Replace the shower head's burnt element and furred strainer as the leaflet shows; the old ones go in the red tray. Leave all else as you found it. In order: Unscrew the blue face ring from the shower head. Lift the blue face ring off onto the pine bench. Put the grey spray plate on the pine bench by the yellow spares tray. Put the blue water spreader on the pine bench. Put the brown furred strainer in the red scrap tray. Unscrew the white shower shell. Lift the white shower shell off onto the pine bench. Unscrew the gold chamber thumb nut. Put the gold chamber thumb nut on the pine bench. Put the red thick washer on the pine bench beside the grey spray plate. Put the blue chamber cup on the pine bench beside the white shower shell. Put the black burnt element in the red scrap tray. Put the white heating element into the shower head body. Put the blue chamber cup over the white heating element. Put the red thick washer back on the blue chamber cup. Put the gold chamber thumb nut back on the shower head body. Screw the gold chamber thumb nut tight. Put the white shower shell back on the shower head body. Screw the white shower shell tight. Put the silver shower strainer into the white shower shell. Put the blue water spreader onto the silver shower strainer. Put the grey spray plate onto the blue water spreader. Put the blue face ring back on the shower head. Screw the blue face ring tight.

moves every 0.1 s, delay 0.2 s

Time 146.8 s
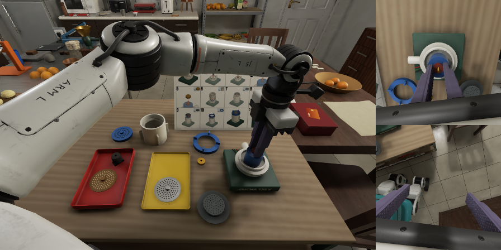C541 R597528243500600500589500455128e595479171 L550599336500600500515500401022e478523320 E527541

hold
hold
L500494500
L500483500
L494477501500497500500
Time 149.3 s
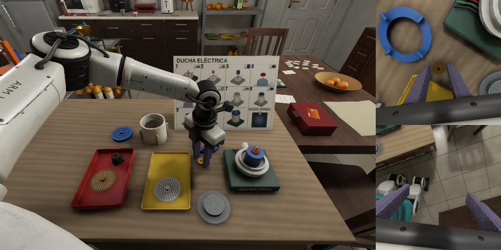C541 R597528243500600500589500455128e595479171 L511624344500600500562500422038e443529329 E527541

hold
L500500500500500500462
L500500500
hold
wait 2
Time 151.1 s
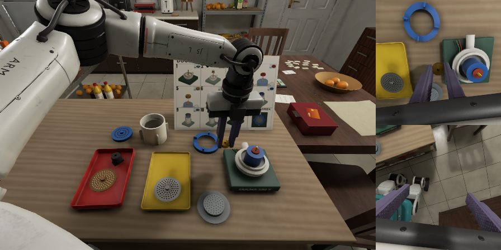C541 R597527243500600500589500455128e595478171 L530596340500600500599500517025e459514324 E527541

L535499492501459500500
L524511495500469499500
L512510498500483499500
L503504500500494499500
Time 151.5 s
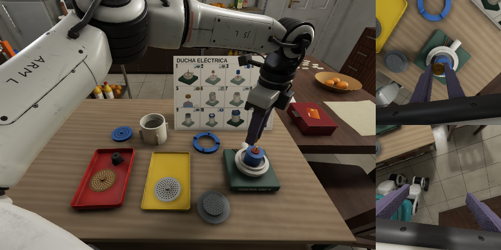C541 R597528243500600500589500455128e595478171 L547589336499600500564501577025e476511317 E527541

hold
hold
hold
L501501499
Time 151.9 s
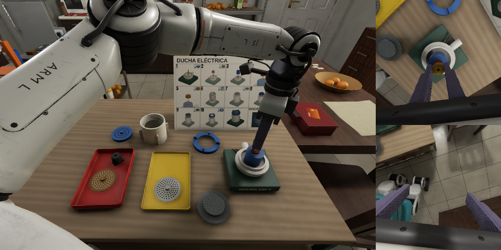C541 R597527243500600500589500455128e595479171 L550591336500600500551500586025e479513317 E527541

L501506499
L500512500
L500509500
L500503500
hold
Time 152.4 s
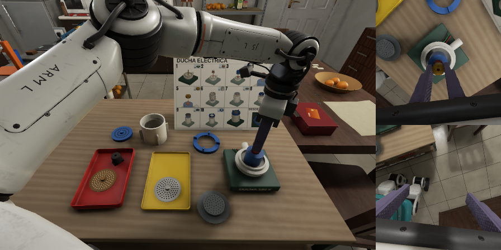C541 R597527243500600500589500455128e595479171 L551594336500600500551500586025e479514317 E527541

hold
L500504500e502498499
L500508500
L500506500
L500502500500504500500
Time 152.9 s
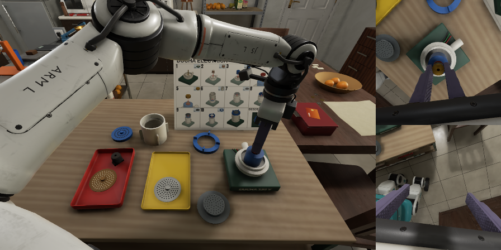C541 R597528243500600500589500455128e595479171 L551596336500600500551500586025e479515317 E527541

L500502500500525500500
L500502500500547500500
L500502500500557500500
L500502501500559500500
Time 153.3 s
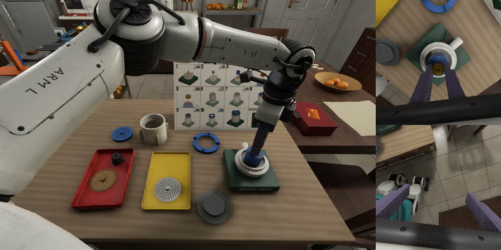C541 R597528243500600500589500455128e595479171 L551597336500600500564500577025e479515317 E527541

L500502501500559500500
L500502501500559500500
L500502501500560500500
L500502501500560499500
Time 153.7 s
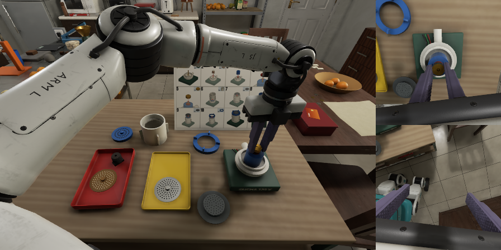C541 R597528243500600500589500455128e595479171 L551597336500600500600500500025e479519319 E527541

L501502501500559499500
L501502501500559500500
L501502500500560500500
L501502500500560500500
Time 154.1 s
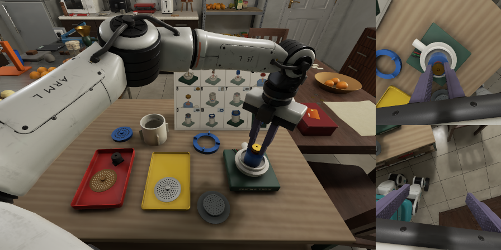C541 R597528243500600500589500455128e595479171 L551597336500600500563500422025e478522320 E527541

L501502500500560500500e500504501
L501502500500559500500
L501502500499559500500
L501502500499560500500
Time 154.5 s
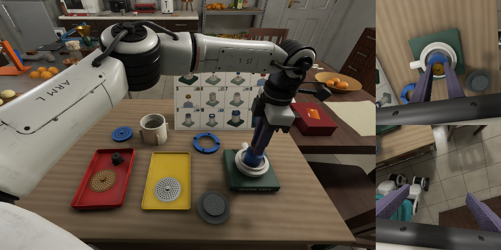C541 R597528243500600500589500455128e595479171 L551597336500600500479500402025e478524320 E527541

L501502499500560500500
L501502499500559500500
L501502499499560500500
L501502499499560500500
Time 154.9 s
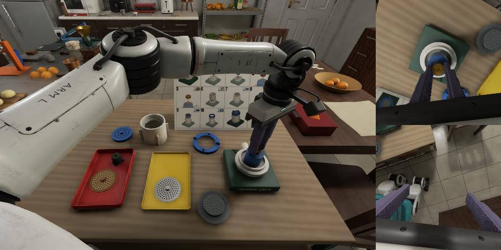C541 R597528243500600500589500455128e595479171 L551597336500600501411500455025e477526321 E527541

L500502499499559500500
L500502499499555500500e500501500
L500502499500535500500
L500502499500513500500
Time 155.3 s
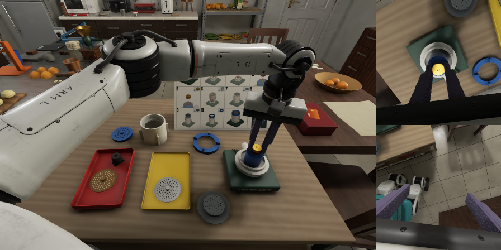C541 R597528243500600500589500455128e595479171 L551597336500600500409500541025e477528321 E527541

hold
hold
L500502499499500500513
hold
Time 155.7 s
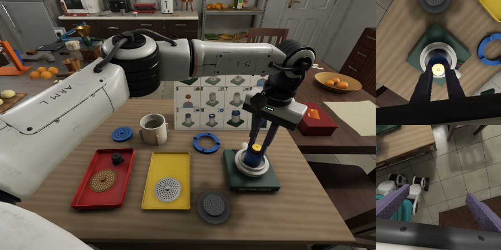C541 R597528243500600500589500455128e595479171 L551597336500600500426500567025e477527321 E527541

hold
L500501500500500500500
L500500501500496500500
L500499501500476500500
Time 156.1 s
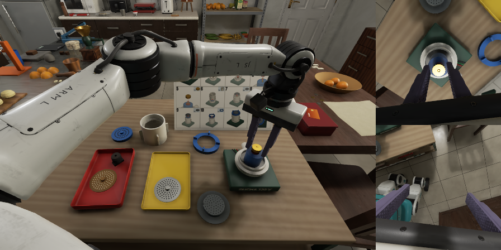C541 R597528243500600500589500455128e595479171 L551598335500600500426500567038e477527321 E527541

L500499500500453500500
L500500500500443500500
L500500500500442500500
L500500500500442500500
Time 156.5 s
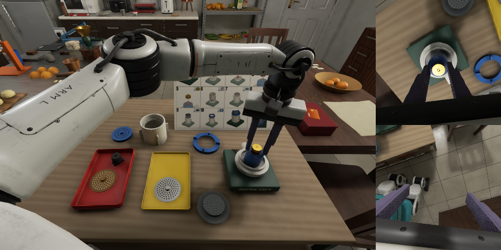C541 R597528243500600500589500455128e595479171 L551598336500600500403500526038e477527321 E527541

L500500500500441500500
L500500500500441500500
L500499500500441500500e501492498
L500499500500442500500
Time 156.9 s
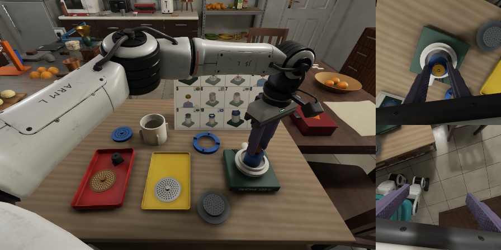C541 R597528243500600500589500455128e595479171 L551598336500600500419500441038e477526321 E527541

L500499500500442500500
L500500500500441500500
L500500500500441500500
L500500500500442500500
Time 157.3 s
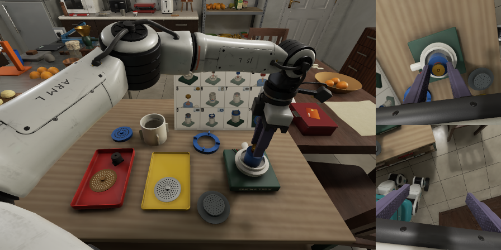C541 R597528243500600500589500455128e595479171 L551597336500600500494500400038e478523320 E527541

L500500500500442500500
L500500500500441500500
L500500500500441500500
L500500500500442500500
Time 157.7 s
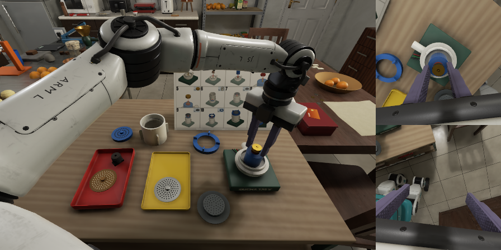C541 R597528243500600500589500455128e595479171 L551597336500600500574500433038e478522319 E527541

L500500500500442500500e502491497
L500499500500441500500
L500499500500441500500
L499500500500442501500
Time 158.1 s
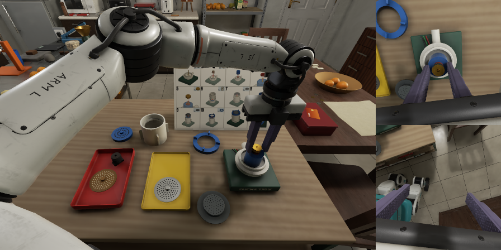C541 R597528243500600500589500455128e595479171 L551597336500600500599500515038e478519319 E527541

L500500500500446501500
L500500500500466500500
L500500500500488500500
hold
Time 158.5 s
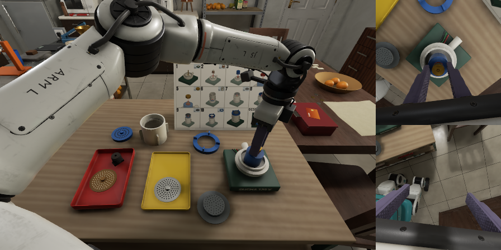C541 R597528243500600500589500455128e595479171 L551597336500600500557500582038e479516317 E527541

hold
L500500500500500500462
hold
hold
hold
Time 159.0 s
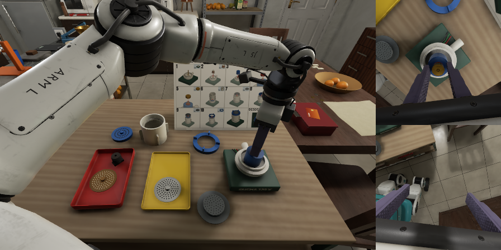C541 R597528243500600500589500455128e595479171 L551597336500600500553500585038e479516317 E527541

hold
hold
L500500500500504500500
L500501500500525500500
L500502500500547500500
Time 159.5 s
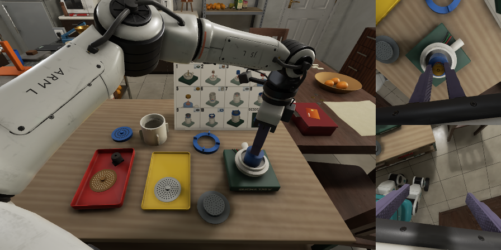C541 R597528243500600500589500455128e595479171 L551597336500600500553500585026e479516317 E527541

L500502500500557500500
L500502500500559500500
L500502500500559500500
L500502500500559500500
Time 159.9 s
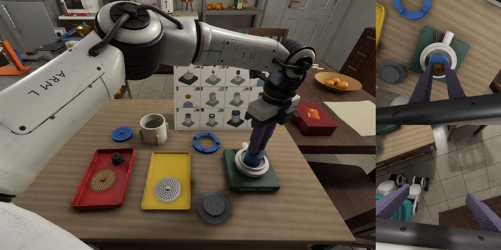C541 R597528243500600500589500455128e595479171 L551597336500600500591500541026e479518318 E527541

L500502500500559500500
L500502500500559500500
L500502500500559500500e499503501
L500502500500559500500
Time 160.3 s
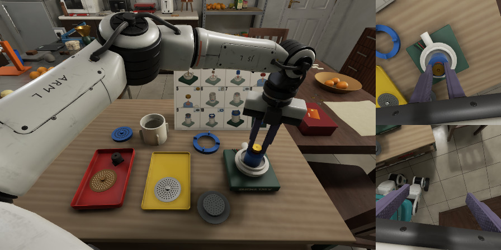C541 R597528243500600500589500455128e595479171 L551597336500600500589500455026e478521319 E527541

L500502500500559500500
L500502500500559500500
L500502500500559500500
L500502500500559500500
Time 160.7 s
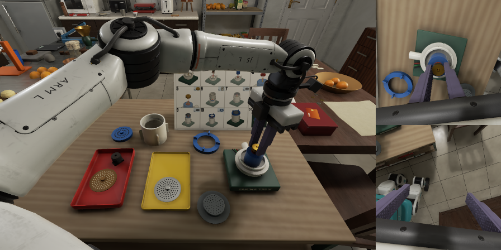C541 R597528243500600500589500455128e595479171 L551597336500600500521500402026e478522320 E527541

L500502500500559500500
L500502500500559500500
L500502500500559500500
L500502501500559500500
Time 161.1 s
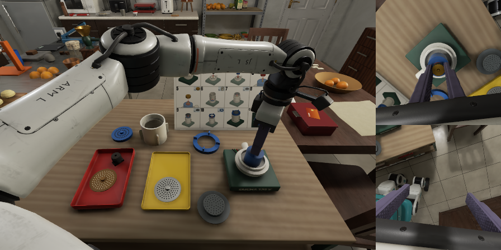C541 R597528243500600500589500455128e595479171 L551597336500600500437500423026e477525321 E527541

L500502501500559500500
L500502501500558500500
L500502501500558500500e500500500
L500502501500555500500
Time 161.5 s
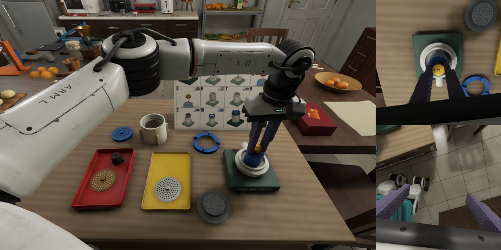C541 R597528243500600500589500455128e595479171 L551597336500600500400500501026e477527321 E527541

L500502501500534500500
L500502501500512500500
hold
hold
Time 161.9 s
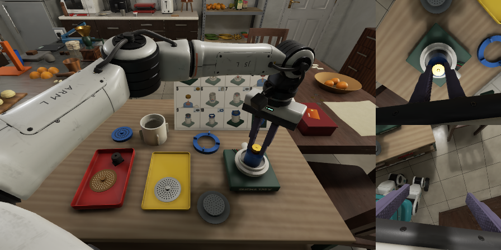C541 R597528243500600500589500455128e595479171 L551597336500600500426500567026e477527321 E527541

L500502500500499500512
hold
hold
L500502501500500500500
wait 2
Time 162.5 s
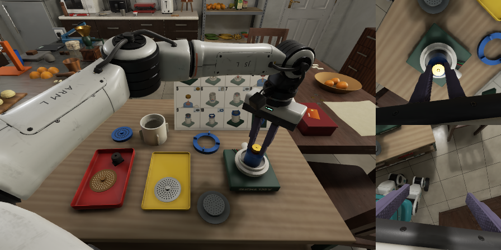C541 R597528243500600500589500455128e595479171 L551597336500600500428500569026e477527321 E527541

L500500499500496500500
L500500499500477500500
L500499500500456500500
L500499500500447500500
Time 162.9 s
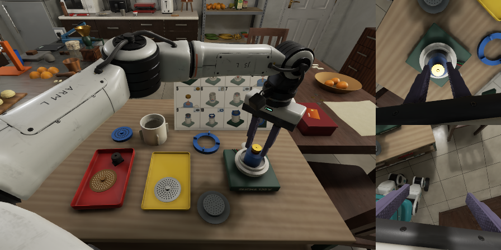C541 R597528243500600500589500455128e595479171 L551598336500600500426500567038e477528321 E527541

L500500500500446500500
L500500500500446500500
L500500500500446500500
L500500500500446500500
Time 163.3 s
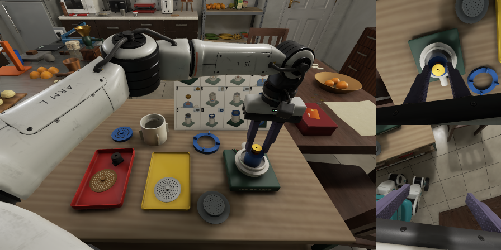C541 R597528243500600500589500455128e595479171 L551598336500600500400500501038e477527321 E527541

L500500500500446500500
L500499500500446500500e501492498
L500500500500446500500
L500500500500446500500
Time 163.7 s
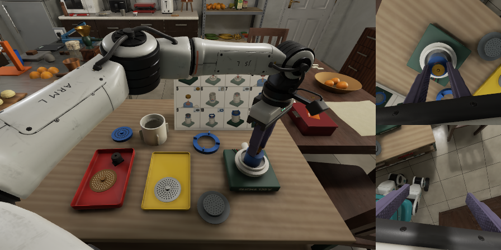C541 R597528243500600500589500455128e595479171 L551598336500600500431500427038e477526321 E527541

L500500500500446500500
L500500500500446500500
L500500500500446500500
L500499500500447500500
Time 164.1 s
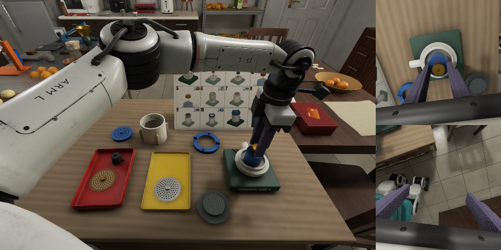C541 R597527243500600500589500455128e595478171 L550597336500600500506500400038e478523320 E527541

L500499500500447500500
L500500500500446500500
L500500500500446500500
L500500500500446500500
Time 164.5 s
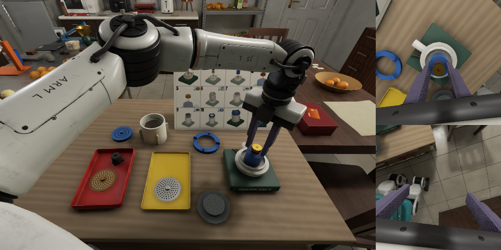C541 R597527243500600500589500455128e595478171 L550597336500600500577500436038e478521319 E527541

L500500500500446501500
L500500500500446501500e504492496
L501499500500446500500
L500499500500446500500
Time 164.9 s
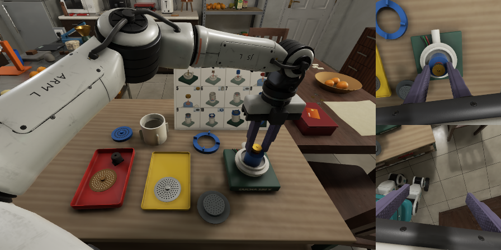C541 R597527243500600500589500455128e595478171 L550597336500600499599500513038e478519319 E527541

L499500500500450500500
L500500500500469500500
L500500500500489500500
hold
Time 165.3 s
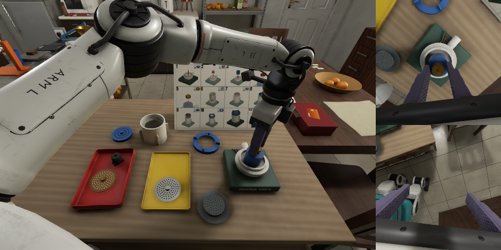C541 R597528243500600500589500455128e595479171 L551597336500600500560500580038e479516317 E527541

L500500500
L500500500500500500462
hold
hold
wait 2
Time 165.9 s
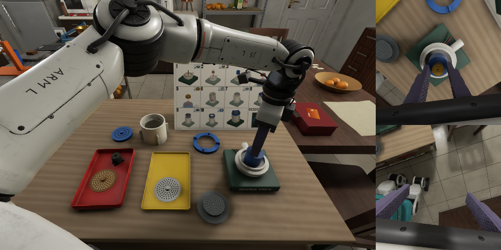C541 R597528243500600500589500455128e595479171 L551597336500600500552500586038e479516317 E527541

hold
L500500500500504500500
L500501500500525500500
L500502500500547500500
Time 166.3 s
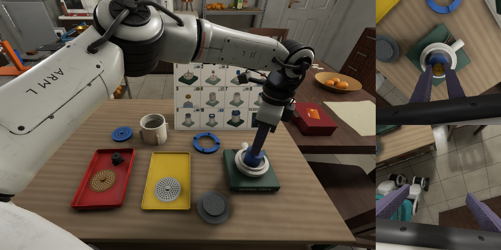C541 R597528243500600500589500455128e595479171 L551597336500600500552500585026e479516317 E527541

L500502500500557500500
L500502500500559500500
L500502500500559500500
L500502500500559500500
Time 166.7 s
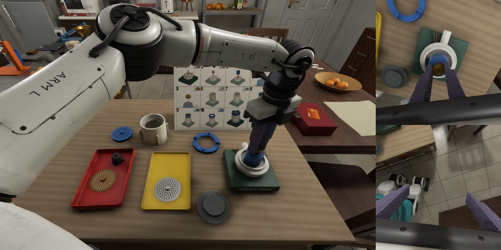C541 R597528243500600500589500455128e595479171 L551597336500600500595500532026e479518318 E527541

L500502500500559500500
L500502500500559500500
L500502500500559500500
L500502500500559500500e498503501
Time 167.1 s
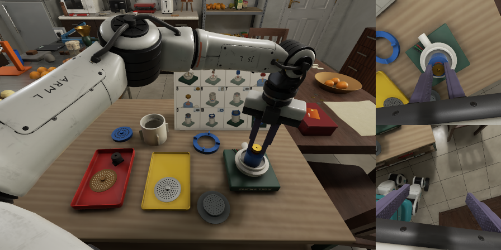C541 R597528243500600500589500455128e595479171 L551597336500600500584500446026e478521319 E527541

L499502500500559500500
L499502500500559500500
L499502500500559500500
L499502500500558500500
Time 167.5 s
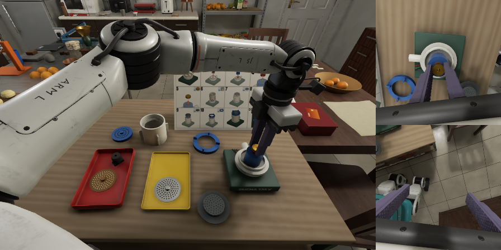C541 R597528243500600500589500455128e595479171 L551597336500600500511500401026e478523320 E527541

L499502500500558500500
L499502500500559500500
L499502501500559500500
L500502501500559500500
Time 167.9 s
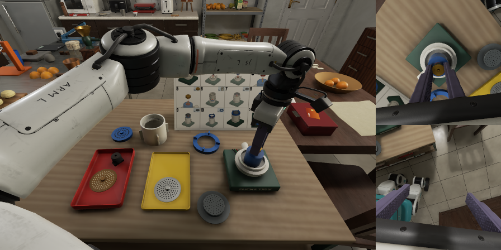C541 R597528243500600500589500455128e595479171 L551597336500600500430500429026e477525321 E527541

L500502501500559500500
L500502501500559500500
L500502501500559500500e500500500
L500502501500555500500
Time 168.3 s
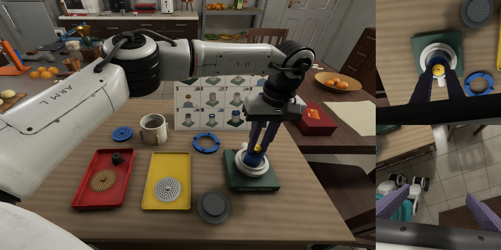C541 R597528243500600500589500455128e595479171 L551597336500600500401500511026e477527321 E527541

L500502501500534500500
L500502501500512500500
hold
hold
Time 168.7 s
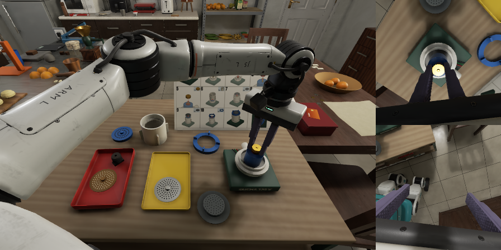C541 R597528243500600500589500455128e595479171 L551597336500600500426500568026e477527321 E527541

L500502501500499500512
hold
hold
hold
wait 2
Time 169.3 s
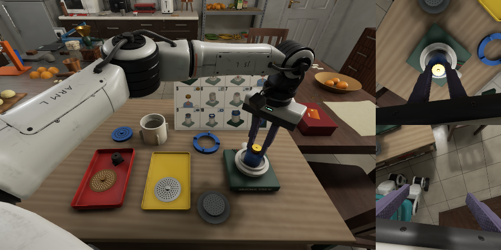C541 R597528243500600500589500455128e595479171 L551598336500600500427500568038e477527321 E527541

L500500499500496500500
L500500500500475500500
L500500500500453500500
L500500500500443500500
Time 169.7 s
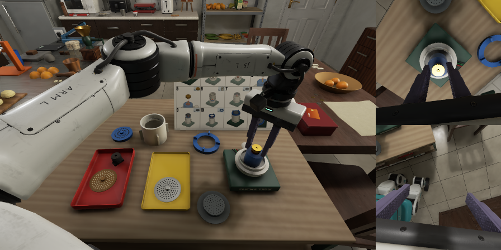C541 R597528243500600500589500455128e595479171 L550598336500600500422500562038e477528321 E527541

L500500500500441500500
L500500500500441500500
L500499500500441500500
L500499500500441500500
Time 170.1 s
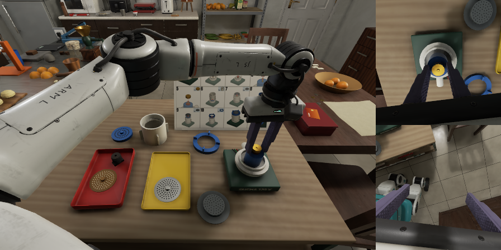C541 R597528243500600500589500455128e595479171 L551598336500600500402500482038e477527321 E527541

L500500500500441500500
L500500500500441500500e501492498
L500500500500441500500
L500499500500442500500
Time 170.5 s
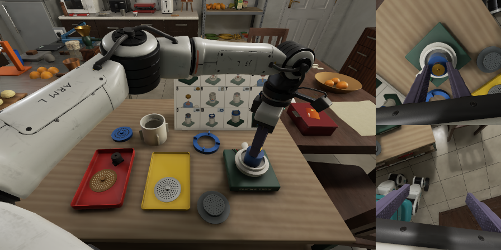C541 R597528243500600500589500455128e595479171 L550598336500600500452500412038e477525321 E527541

L500500500500442500500
L500500500500441500500
L501500500500441500500
L500500500500441500500
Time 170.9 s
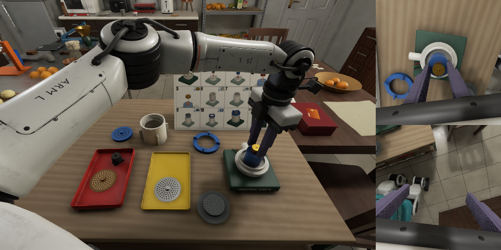C541 R597528243500600500589500455128e595479171 L550598336500600500538500408038e478523320 E527541

L500500500501441500500
L500499500501441500500
L500499499500442500500
L500500500500442500500
